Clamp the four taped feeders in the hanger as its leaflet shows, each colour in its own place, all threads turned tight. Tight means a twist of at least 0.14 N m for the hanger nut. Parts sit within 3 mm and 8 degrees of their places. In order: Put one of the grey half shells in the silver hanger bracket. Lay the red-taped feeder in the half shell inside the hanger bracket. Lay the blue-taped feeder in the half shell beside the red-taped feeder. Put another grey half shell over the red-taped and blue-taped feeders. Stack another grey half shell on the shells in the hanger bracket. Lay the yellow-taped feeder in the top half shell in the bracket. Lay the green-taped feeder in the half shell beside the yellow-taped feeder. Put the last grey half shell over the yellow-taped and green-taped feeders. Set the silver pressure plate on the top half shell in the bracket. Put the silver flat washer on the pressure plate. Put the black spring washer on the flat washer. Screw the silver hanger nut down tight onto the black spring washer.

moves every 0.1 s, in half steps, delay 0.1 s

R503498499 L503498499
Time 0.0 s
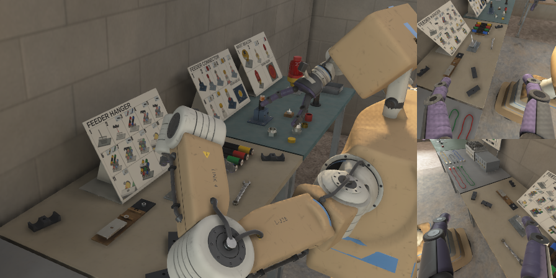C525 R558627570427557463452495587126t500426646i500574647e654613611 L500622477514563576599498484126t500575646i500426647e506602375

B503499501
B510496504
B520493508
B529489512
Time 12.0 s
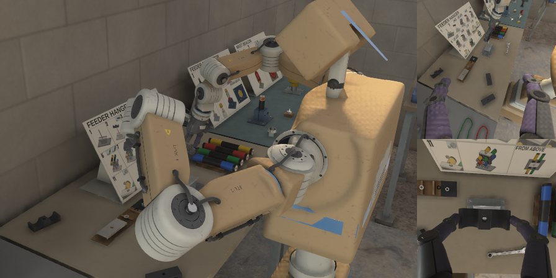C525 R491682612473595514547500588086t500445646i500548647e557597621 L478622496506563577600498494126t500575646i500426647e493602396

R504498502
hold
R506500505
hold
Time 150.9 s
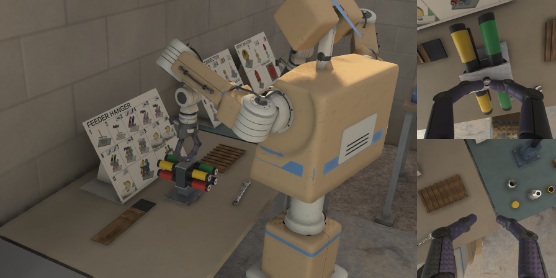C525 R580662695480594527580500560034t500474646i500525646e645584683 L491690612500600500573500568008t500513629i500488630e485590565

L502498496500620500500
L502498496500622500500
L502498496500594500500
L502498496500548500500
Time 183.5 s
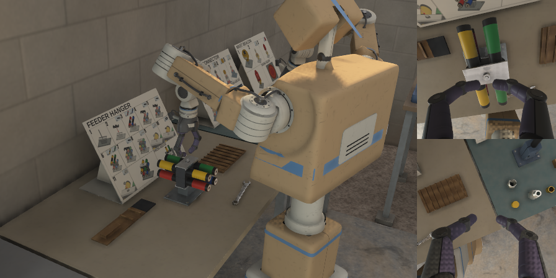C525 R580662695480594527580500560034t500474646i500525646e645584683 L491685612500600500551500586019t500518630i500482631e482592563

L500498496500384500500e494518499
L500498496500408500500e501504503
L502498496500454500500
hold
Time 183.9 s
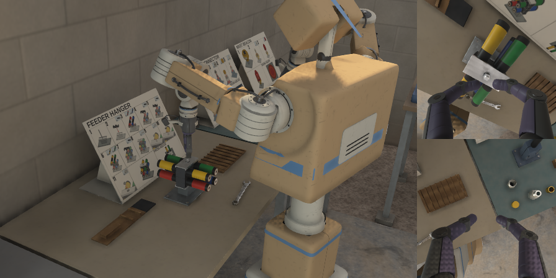C525 R580662695480594527580500560034t500474646i500525646e645584683 L491685612500600500483500599019t500518630i500482631e481595563

hold
hold
Lt500503502i500498502
Lt500513510i500486511
Lt500532517i500465518
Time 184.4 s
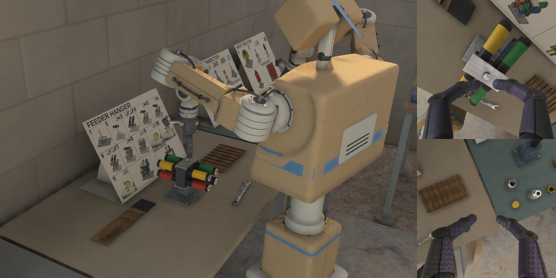C525 R580662695480594527580500560034t500474646i500525646e645584683 L491685612500600500482500598021t500519631i500482632e481595563

Lt500546515i500456515
Lt500539507i500461506
Lt500524500i500473499
Lt500512497
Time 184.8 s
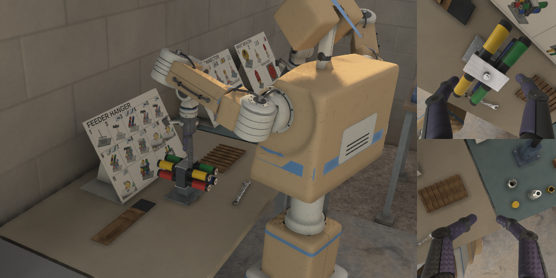C525 R580662695480594527580500560034t500474646i500525646e645584683 L491685612500600500482500598113t500566648i500436649e481595563

hold
Lt500504499i500498499
hold
L500498496500498500500t500494501i500507500
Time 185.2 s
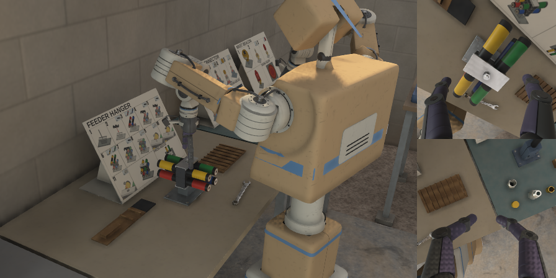C525 R580662695480594527580500560034t500474646i500525646e645584683 L491685612500600500482500598126t500574646i500427647e481595563

L500498496500494500500t500487500i500512500
L500498496500492500500i500512500
L500496496502494501500t500491499i500510499
Lt500494500i500511500
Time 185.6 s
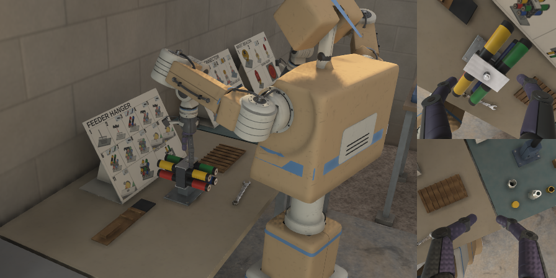C525 R580662695480594527580500560034t500474646i500525646e645584683 L491685612500600500478500598107t500562646i500439647e481595563

Lt500495500i500511500
Lt500494500i500512500
Lt500493500i500511500
Lt500492500i500511500
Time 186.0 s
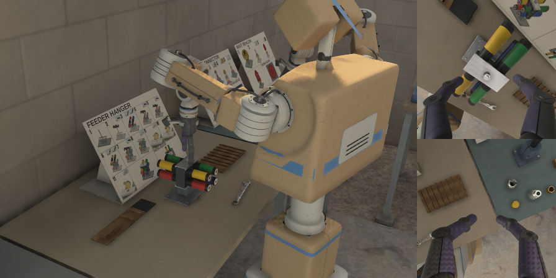C525 R580662695480594527580500560034t500474646i500525646e645584683 L491685612500600501477499597087t500555646i500451647e480595563

Lt500492500i500512500
Lt500492500i500512500
Lt500492500i500512500
Lt500492500i500512500
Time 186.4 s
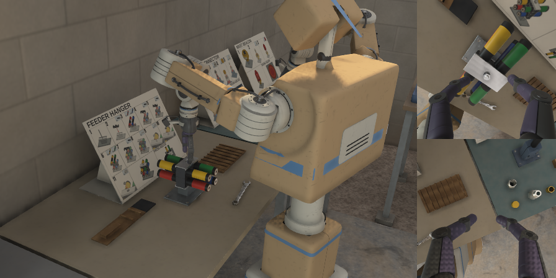C525 R580662695480594527580500560034t500474646i500525646e645584683 L491685612500600500477499597064t500545646i500465647e480595563

L499502497t500492500i500512500
L499506497t500489500i500513500
L502508496t500488500i500506500
L502508496t500488500i500506500
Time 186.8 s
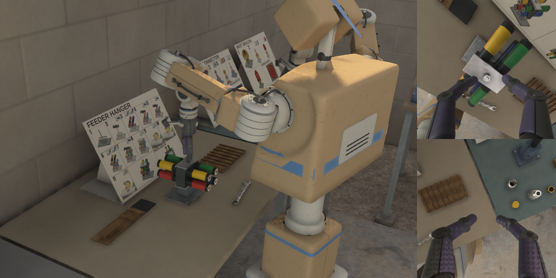C525 R580662695480594527580500560034t500474646i500525646e645584683 L491686612500600500477500597040t500534646i500478647e481595563

L502510496t500487500
L500508496t500498499i500505499
L500504496t500494498i500512496
Lt500497499i500504499
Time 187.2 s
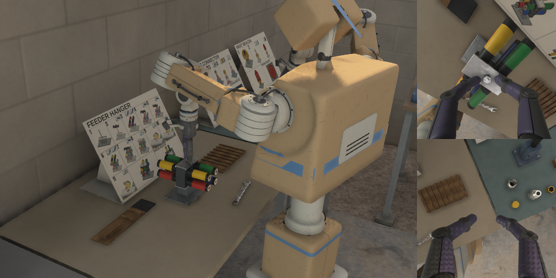C525 R580662695480594527580500560034t500474646i500525646e645584683 L491688612500600500477500597024t500523646i500483646e480597563

Lt500491498i500508497
Lt500487497i500513495
Lt500488496i500515493
Lt500503502i500492502
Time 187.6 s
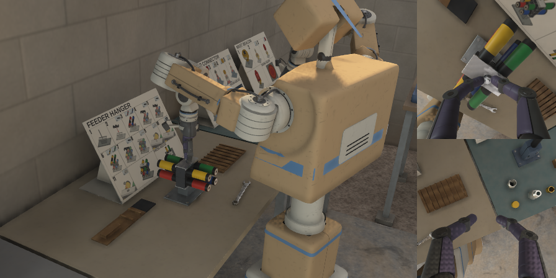C525 R580662695480594527580500560034t500474646i500525646e645584683 L491689612500600500477500597009t500515644i500489644e480597563

Lt500505503i500490503
Lt500506503i500492503
L501500498t500500501i500503500
Lt500496498i500510497
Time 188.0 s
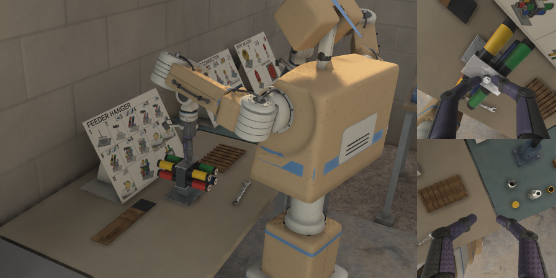C525 R580662695480594527580500560034t500474646i500525646e645584683 L491688612500600501477499597018t500517646i500483646e480597563

L501504498t500492497i500514495
Li500512496
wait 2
Lt500493498i500514495
L499500497500502500500t500486494i500523489
L499500497500516500500t500482491i500528484
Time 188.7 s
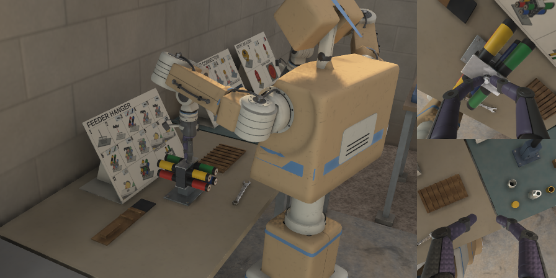C525 R580662695480594527580500560034t500474646i500525646e645584683 L491688612500600500477500597009t500514644i500488645e481597563

L499502497500534500500i500528484
L500500496500542500500i500529484
L500500496500544500500
L499500497500546500500
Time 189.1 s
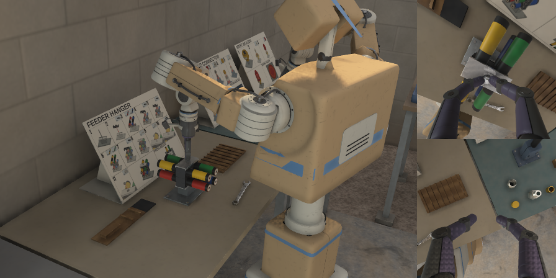C525 R580662695480594527580500560034t500474646i500525646e645584683 L491688612500600500496500600007t500513644i500489645e481596564

L499500497500542500500
L499500497500528500500
hold
hold
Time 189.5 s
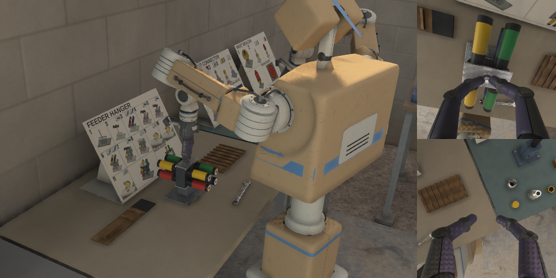C525 R580662695480594527580500560034t500474646i500525646e645584683 L491689612500600500523500597007t500513644i500489645e482595564

L500500496500512500500
L500500496500524500500
L499500497500530500500
L499500497500530500500
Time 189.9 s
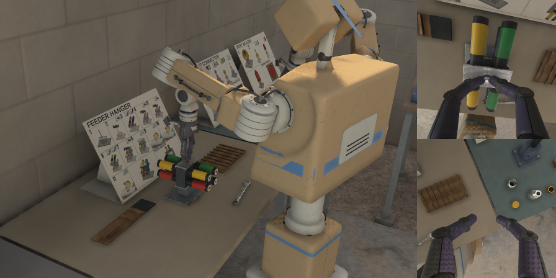C525 R580662695480594527580500560034t500474646i500525646e644584683 L491689612500600500532500595007t500513644i500489645e482594564

L500500496500530500500
L500500496500530500500
L499500497500530500500
L501500498500530500500
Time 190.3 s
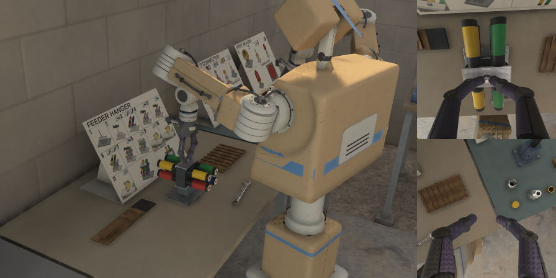C525 R580662695480594527580500560034t500474646i500525646e644584683 L491689612500600500550500586007t500513644i500489645e482593564

L502500496500532500500
L500500496500530500500
L499500497500518500500
Le505496503
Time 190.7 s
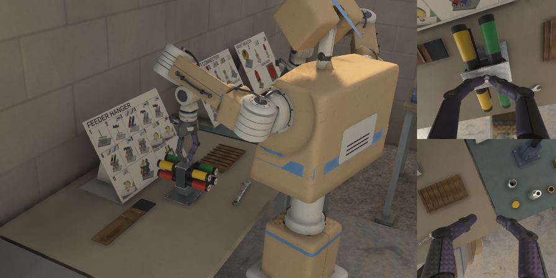C525 R580662695480594527580500560034t500474646i500525646e645584683 L491688612500600500567500574007t500513644i500489645e483592564

hold
hold
Lt500486494i500523489
Lt500495498i500508497
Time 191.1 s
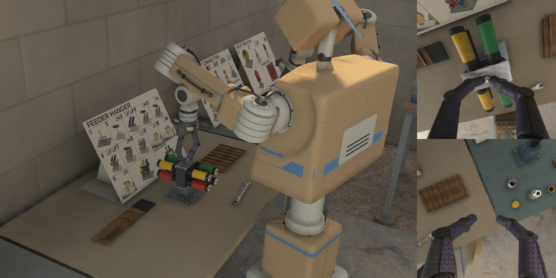C525 R580662695480594527580500560034t500474646i500525646e645584683 L491688612500600500569500572008t500513644i500489645e483591564

Lt500501500i500499500
Lt500503500i500497500
Lt500505500i500495500
Lt500512501i500487501
Lt500514501i500485501
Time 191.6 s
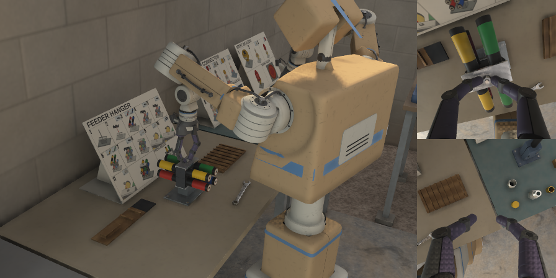C525 R580662695480594527580500560034t500474646i500525646e645584683 L491689612500600500569500572014t500516644i500486645e483591564

Lt500515502i500484502
Lt500512502i500487502
Lt500507501i500493501
Lt500494500i500508499
